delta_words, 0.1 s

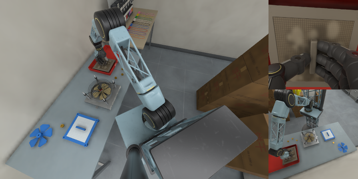R -355 751 783, -4 100 1, -96 -4 28, 8, tips 0 -16 175, 30 15 178, 0 15 178, -30 15 178. Camera 804, 0 87 49, 100 0 0

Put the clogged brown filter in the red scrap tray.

R right 1 tipaway 0 close 8t500500500
